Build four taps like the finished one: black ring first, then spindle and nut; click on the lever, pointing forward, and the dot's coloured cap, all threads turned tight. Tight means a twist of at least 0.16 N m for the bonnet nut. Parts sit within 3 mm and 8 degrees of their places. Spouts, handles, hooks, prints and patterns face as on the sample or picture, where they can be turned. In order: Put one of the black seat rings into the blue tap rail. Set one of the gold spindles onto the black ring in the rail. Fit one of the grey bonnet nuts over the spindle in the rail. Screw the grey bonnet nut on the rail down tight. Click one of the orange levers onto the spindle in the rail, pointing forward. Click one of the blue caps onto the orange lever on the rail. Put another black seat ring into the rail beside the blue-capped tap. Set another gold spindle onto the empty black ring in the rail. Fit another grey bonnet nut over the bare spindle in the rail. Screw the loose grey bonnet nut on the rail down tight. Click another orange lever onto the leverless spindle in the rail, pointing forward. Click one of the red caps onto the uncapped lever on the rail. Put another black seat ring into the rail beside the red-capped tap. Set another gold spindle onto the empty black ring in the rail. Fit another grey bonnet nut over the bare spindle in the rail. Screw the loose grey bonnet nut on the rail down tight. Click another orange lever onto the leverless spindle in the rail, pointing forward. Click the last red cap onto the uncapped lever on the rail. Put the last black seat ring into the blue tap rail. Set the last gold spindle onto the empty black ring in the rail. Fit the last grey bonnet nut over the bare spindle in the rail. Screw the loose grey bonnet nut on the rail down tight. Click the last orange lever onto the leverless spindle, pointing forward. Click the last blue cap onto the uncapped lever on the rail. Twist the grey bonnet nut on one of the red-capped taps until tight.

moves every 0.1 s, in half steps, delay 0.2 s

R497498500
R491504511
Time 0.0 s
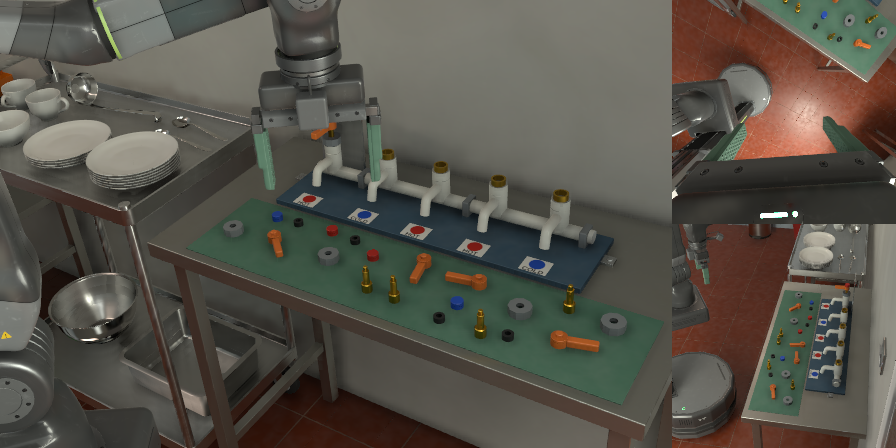C533 R488622453500600500600500501110e396566443

R481512527
R467522549
R453532570
R445540584
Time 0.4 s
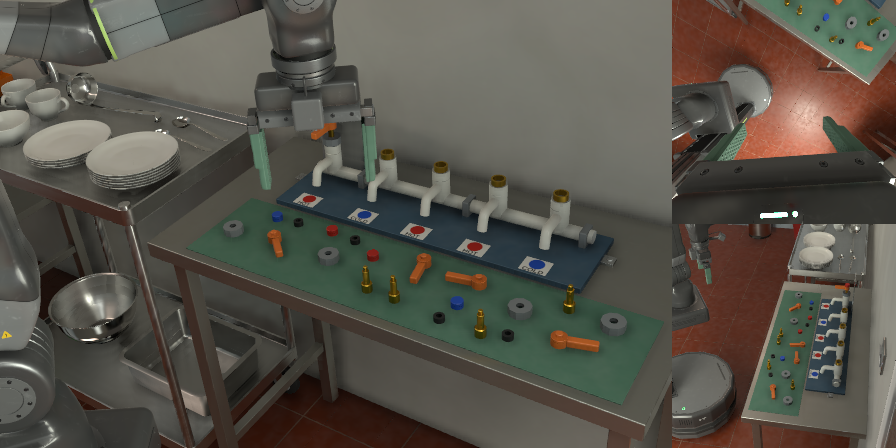C533 R485625459500600500600500501110e393566443

R442542589
R440542591
R440542591
R442542589
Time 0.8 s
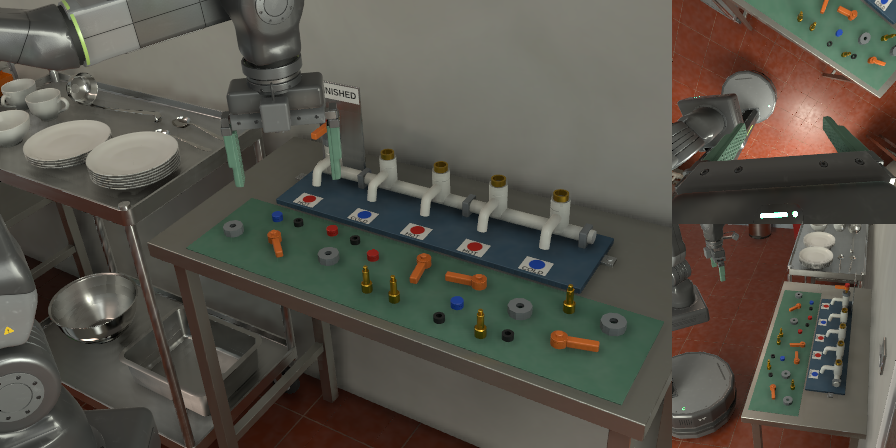C533 R473634477500600500600500501110e387566442

R442542589
R442542589
R442544589
R442544589
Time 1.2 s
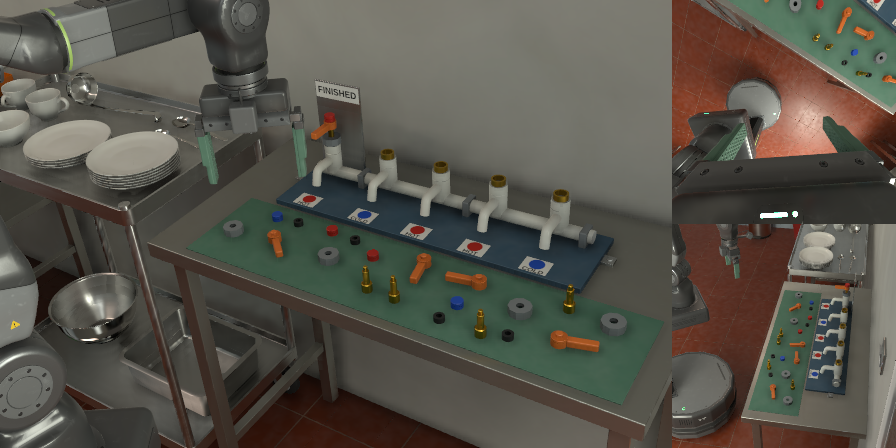C533 R459644498500600500600500501110e386566443

R442542589
R443542591
R443544591
R445542587
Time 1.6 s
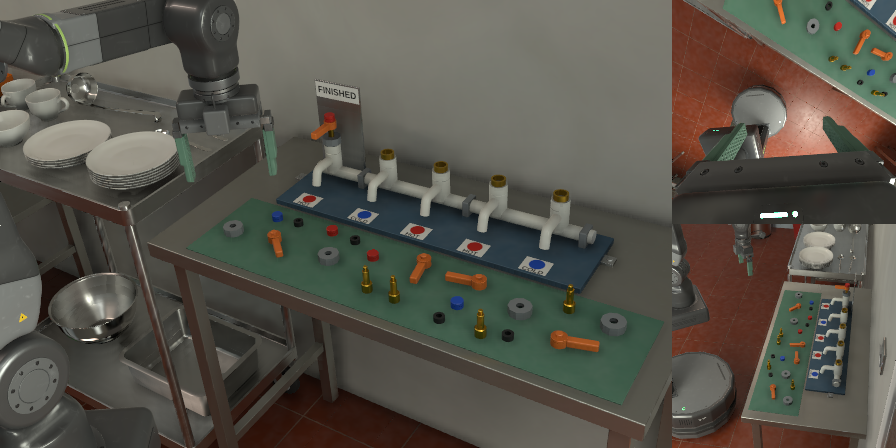C533 R448652515500600500600500501110e388566449

R449538580
R459530564
R471520545
R482512528
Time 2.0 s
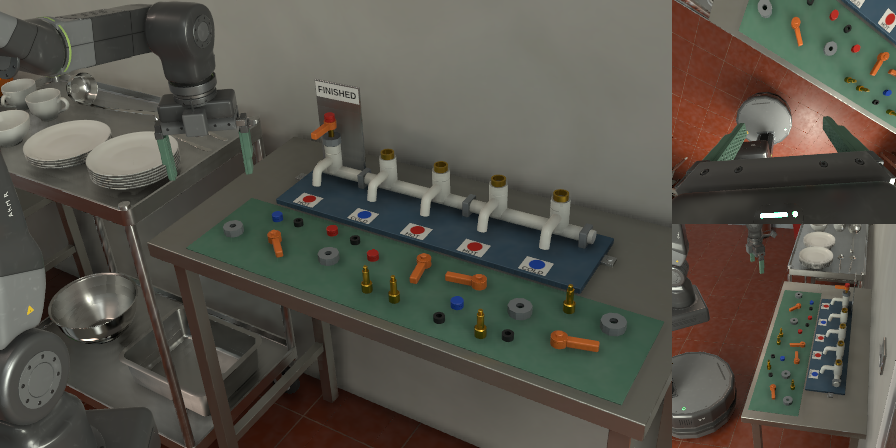C533 R437660531500600499600500501110e390568459

R487508518
R493504510
hold
hold
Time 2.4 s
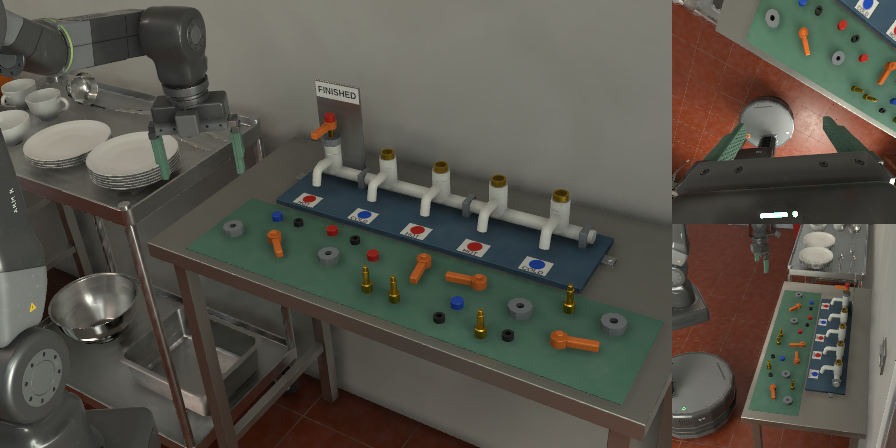C533 R434663536500600500600500501110e390568462

hold
R499500499
hold
hold
R497498497
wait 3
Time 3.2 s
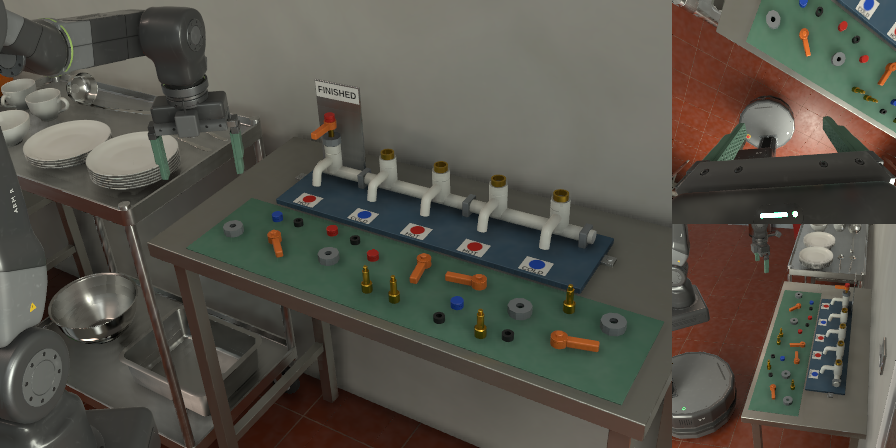C533 R434663536500600500600500501110e390568462

B500499499
B502495492
B506486480
B511476465
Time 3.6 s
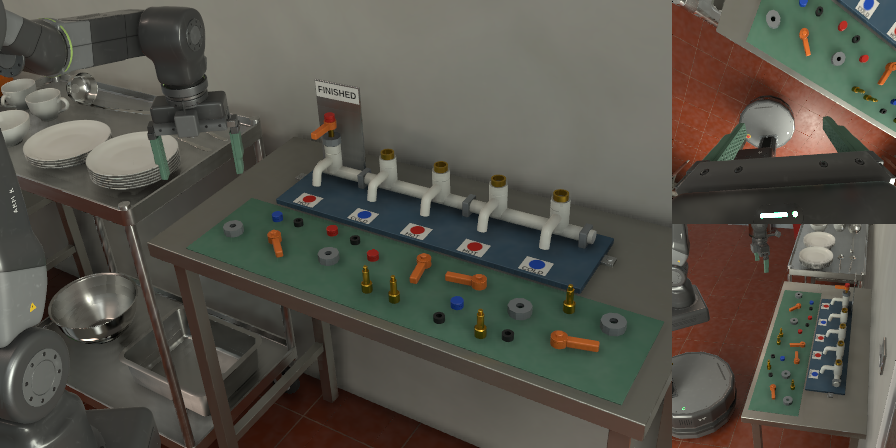C533 R435662535500600500600500500110e391568462

B514467453
B517460442
B519454434
B520450428
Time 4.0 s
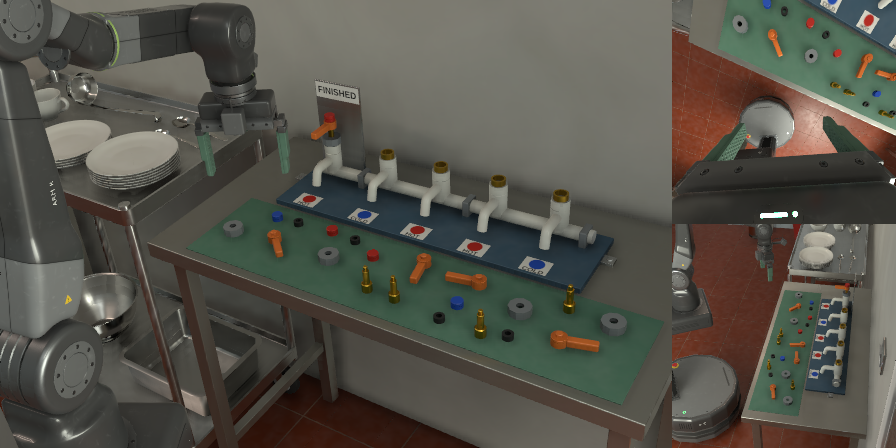C533 R462663533500600500599500487110e409568466

B520447425
B520447424
B520449426
B519453431
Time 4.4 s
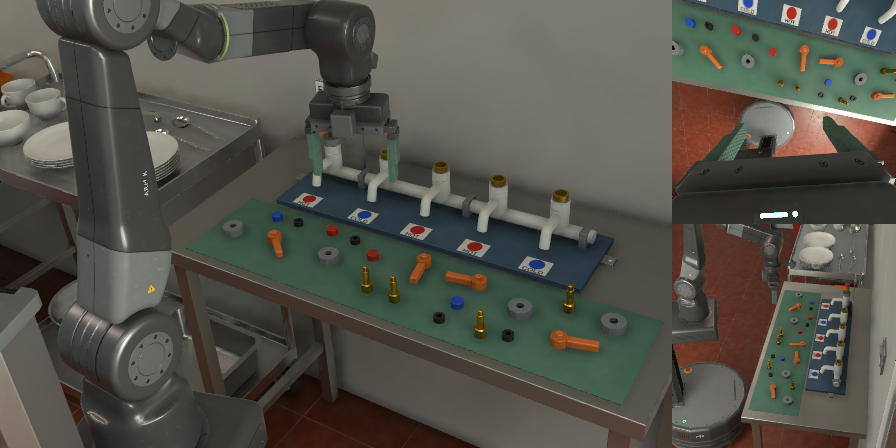C533 R512663519500600500593500463110e440568467

B517457438
B514464448
B511472459
B508482472
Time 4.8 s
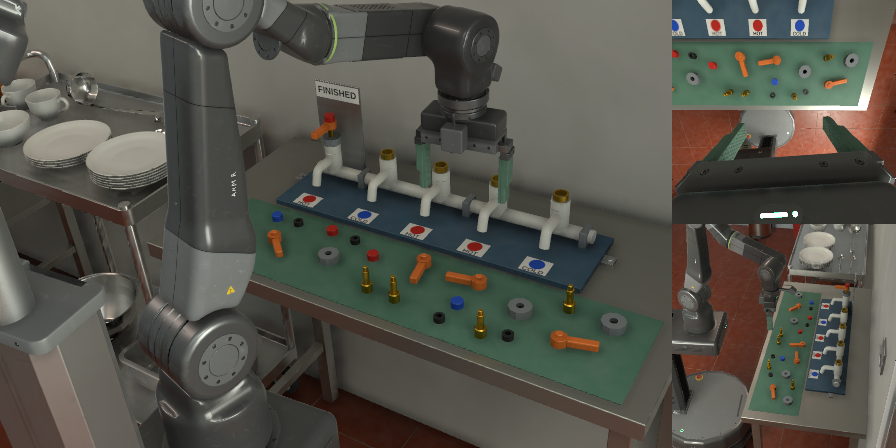C533 R541663503500600500586500449110e466568463

B504491486
hold
hold
hold
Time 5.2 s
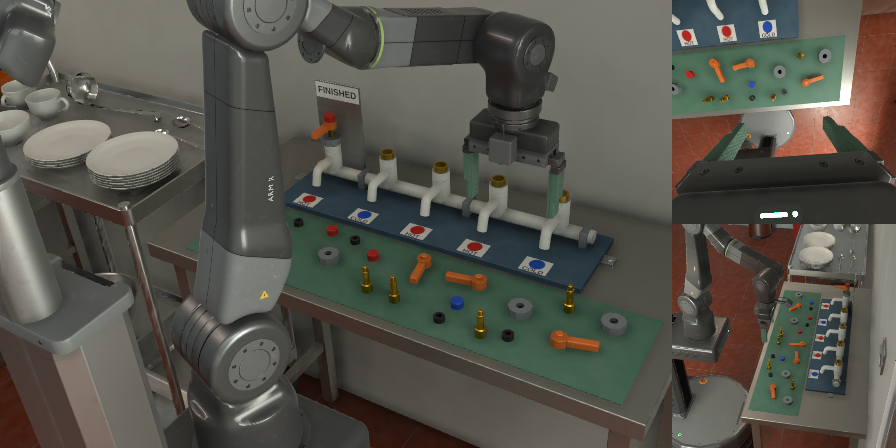C533 R550663497500600500583500445110e472568460

hold
hold
hold
hold
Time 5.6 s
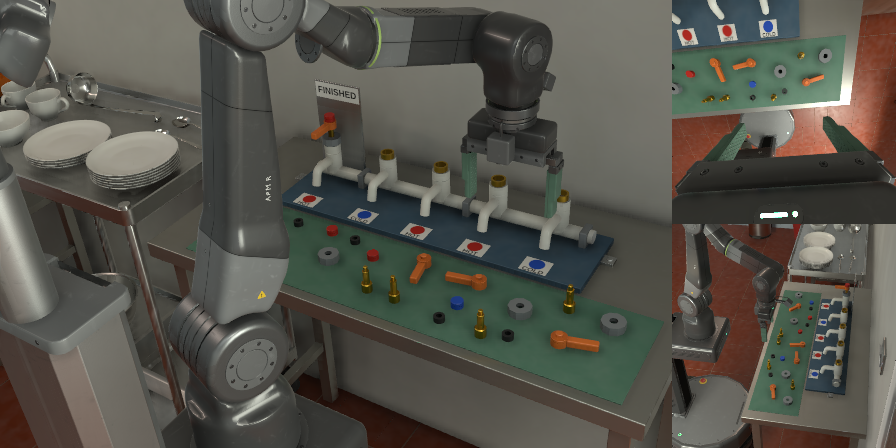C533 R550663497500600500583500445110e472568460

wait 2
R486506514500500500460
R470516532500500500460
R451528550500500500460
R438536565
R431538575500500500460
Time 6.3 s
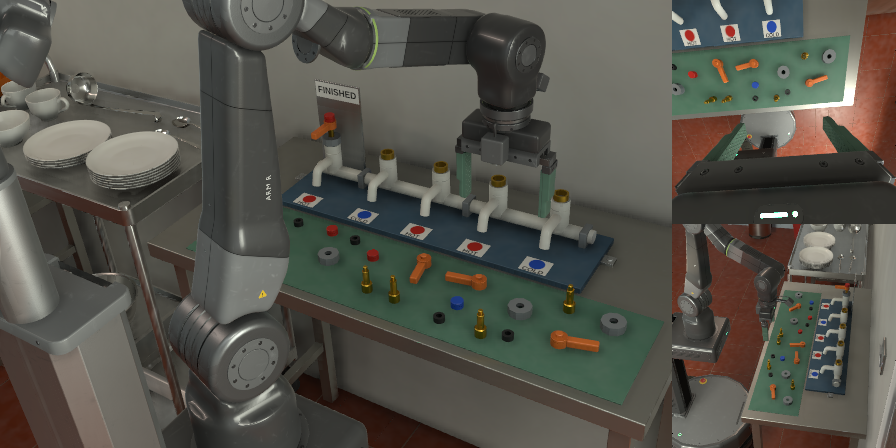C533 R546665501500600500583500445110e471568462

R428540578500500500460
R426542576501500501465
R426542576
R428542578
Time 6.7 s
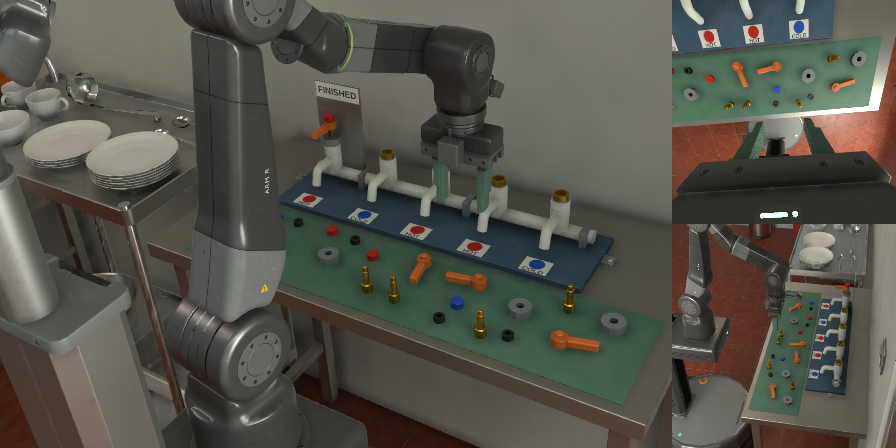C533 R531674517500600499583499445035e469569467

R428542578
R428542578
R428542578
R428542578
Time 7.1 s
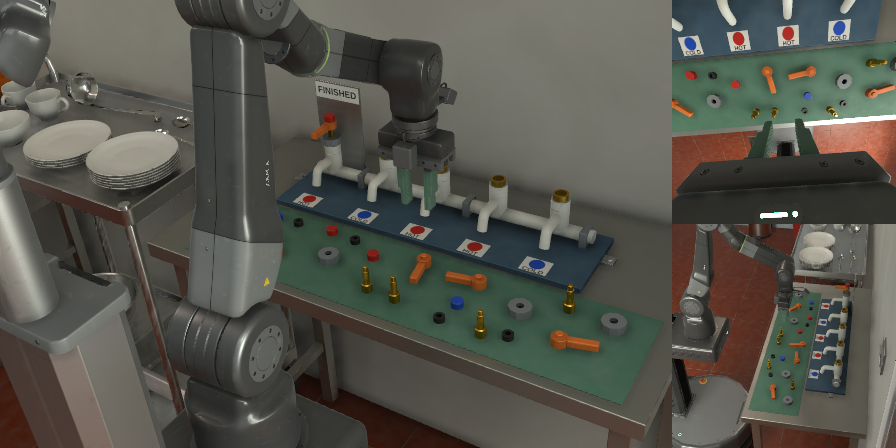C533 R515683533500600500583500445031e467571477

R429542576
R429540576501500499500
R428540578
R428542578
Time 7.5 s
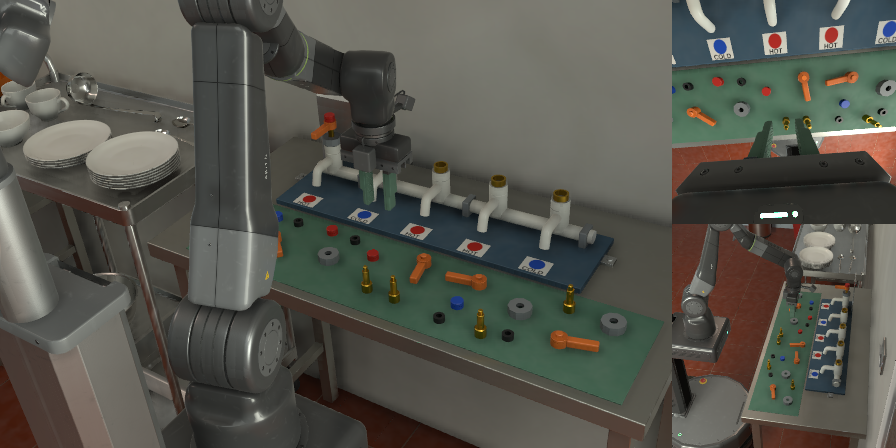C533 R500692550500600500583500445031e464575489

R431542578
R429540576
R429540576
R429540576
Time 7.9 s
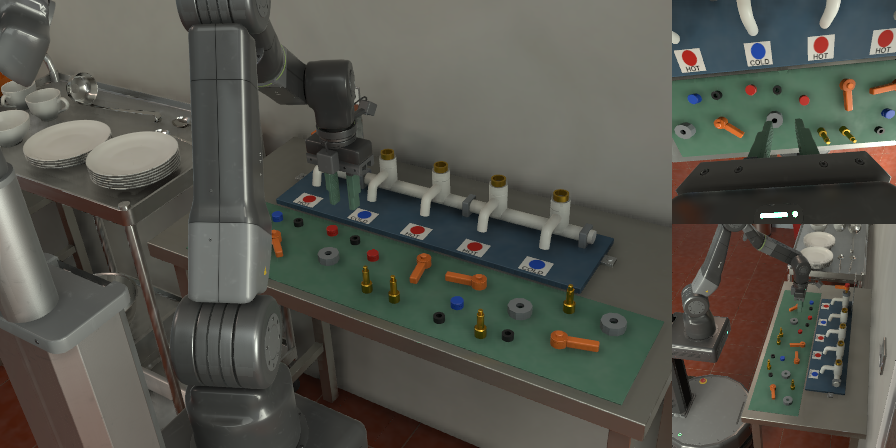C533 R484701567501600500583499445031e459582503

R432540574
R439536564
R452532551
R468524533
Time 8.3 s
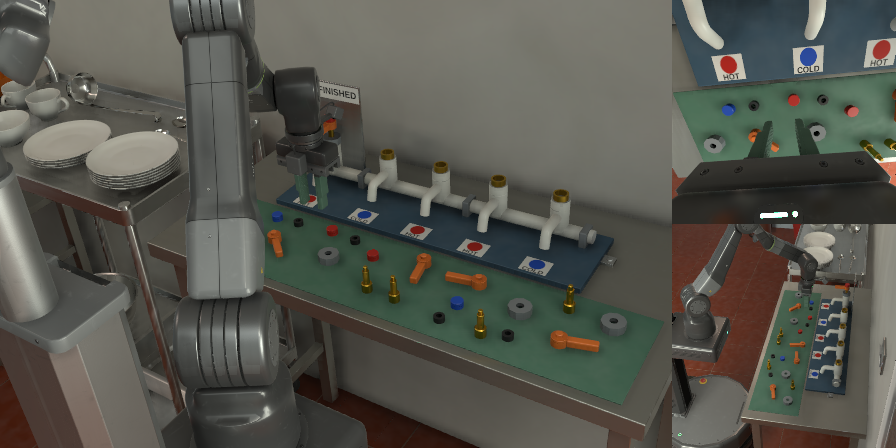C533 R469710583501600500583499445031e452591516

R481518518
R491512508
R497510503
hold
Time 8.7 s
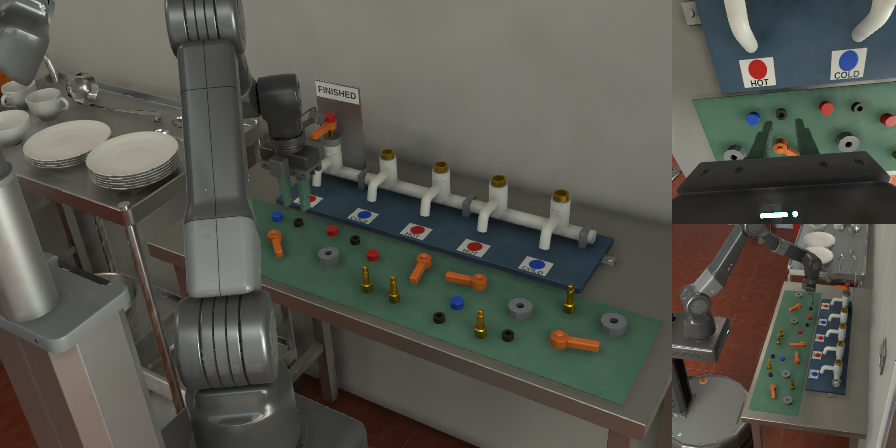C533 R462715589501600500583499445031e449596521

hold
hold
hold
hold
R503496494
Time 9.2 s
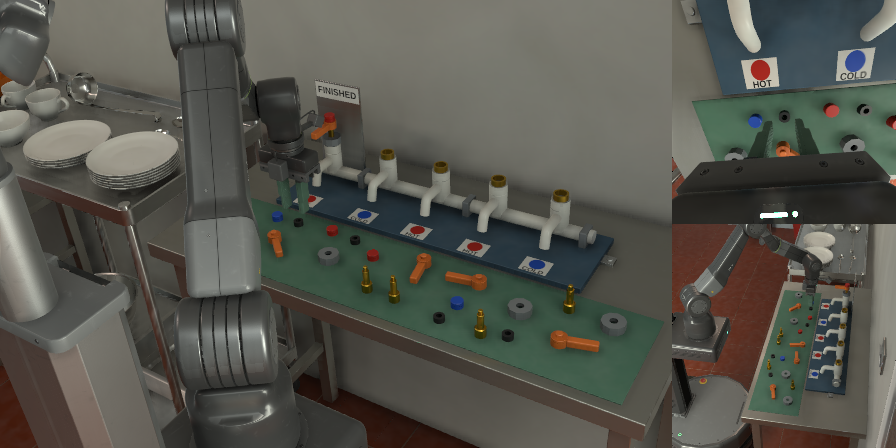C533 R462716590500600500583500445031e449596522

hold
hold
hold
R500514497
R501530499
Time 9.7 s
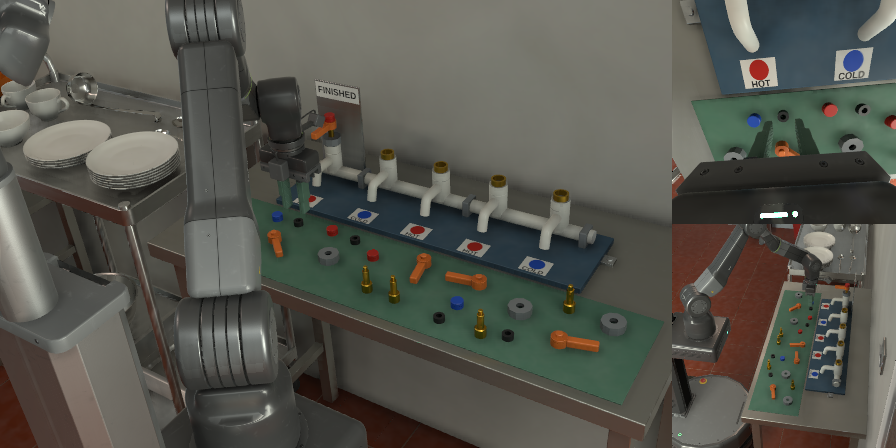C533 R462716590500600500583500445031e449596521

R501534499
R501526496
R501516496
R500510497
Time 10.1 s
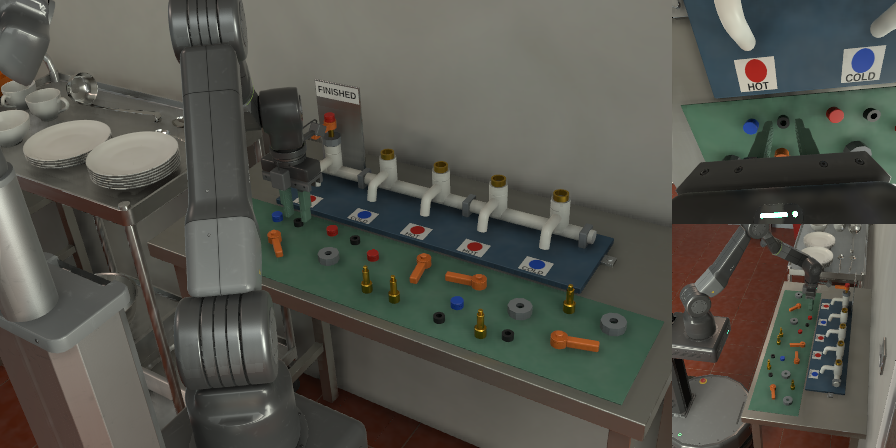C533 R463723589500600500583500445031e449599524

hold
R500500497
R501498499500500500476
hold
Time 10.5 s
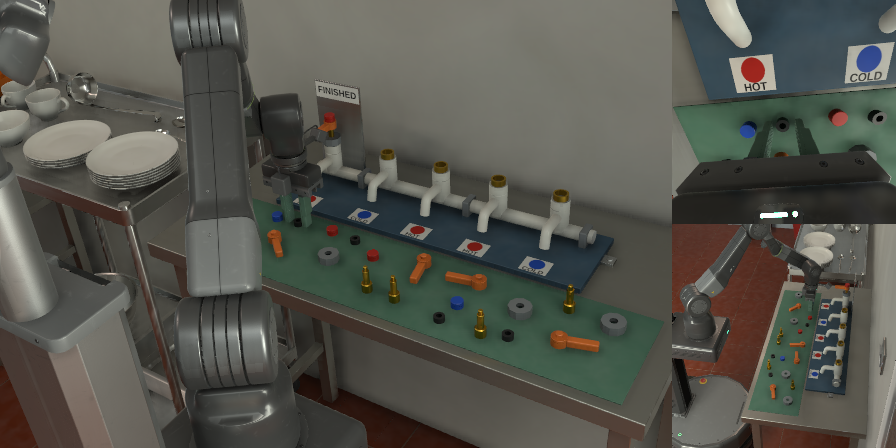C533 R463724589500600500583500445031e449600525

hold
R500500497
hold
hold
